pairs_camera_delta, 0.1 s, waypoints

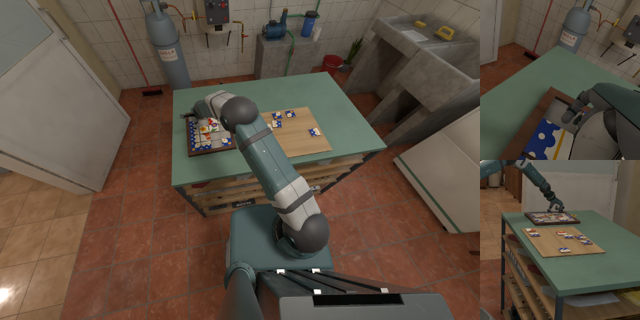R -268 -215 929, -31 53 79, -20 -85 49, 36, tips 16 12 112, 16 81 113, 6 45 62. Base. Camera 722, 0 -50 -87

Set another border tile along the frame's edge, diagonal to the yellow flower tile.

position x=+15 y=-11 z=-1 rotation rx=+0.1 ry=-0.4 rz=+0.3 grip=+2 thumb thumb_x=+0 thumb_y=-3 thumb_z=+1 index index_x=+0 index_y=+0 index_z=+0 middle middle_x=+0 middle_y=-1 middle_z=+1 | base forward=+0 left=+0 turn_left=+0.0
